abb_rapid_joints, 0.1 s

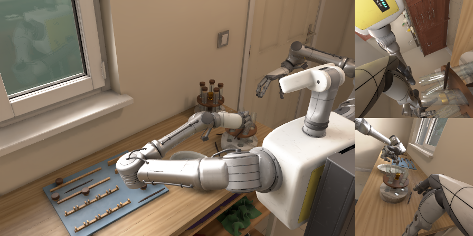R joints 59 85 -49 93 142 -76 -46, 559 -367 1025, -24 28 -93, 35 92 18, 104, tips 9 -10 133, 25 112 135, 6 113 135, -11 113 131. L joints 56 46 -53 130 120 -24 -118, 464 -111 1037, 39 -90 -18, 90 42 -14, 4, tips 17 -36 122, 19 -66 124, 6 -46 78, -11 -43 70. Torso joints 668. Base. Camera -424 741 1799, 73 -42 -54, -51 -86 -1
T_ROB_R: MoveAbsJ [59.4,84.5,-49.4,92.7,142.2,-75.7,-45.5], vmax, fine, tool0;
T_ROB_R: g_MoveTo 103.7;
T_ROB_R: Set_thumb [8.8,-10.0,133.1];
T_ROB_R: Set_index [24.9,112.3,134.9];
T_ROB_R: Set_middle [6.5,112.7,135.3];
T_ROB_R: Set_ring [-11.3,113.1,131.3];
T_ROB_L: MoveAbsJ [55.8,46.3,-53.4,129.6,119.8,-23.7,-118.3], vmax, fine, tool0;
T_ROB_L: g_MoveTo 3.8;
T_ROB_L: Set_thumb [17.3,-36.1,122.3];
T_ROB_L: Set_index [18.6,-65.8,124.2];
T_ROB_L: Set_middle [6.5,-46.4,78.3];
T_ROB_L: Set_ring [-10.5,-43.4,70.0];
Set_torso [668.3];
Set_base [0.0,0.0,0.0];

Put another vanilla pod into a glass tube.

T_ROB_R: Set_thumb [8.8,-9.9,133.1];
T_ROB_R: Set_index [24.9,112.2,134.9];
T_ROB_R: Set_middle [6.5,112.7,135.4];
T_ROB_R: Set_ring [-11.4,113.0,131.4];
T_ROB_L: g_MoveTo 3.7;
T_ROB_L: Set_thumb [17.6,-36.2,122.4];
T_ROB_L: Set_index [18.5,-65.2,124.0];
T_ROB_L: Set_middle [6.5,-47.4,80.0];
T_ROB_L: Set_ring [-10.6,-43.4,71.5];
Set_base [-0.1,0.0,0.0];
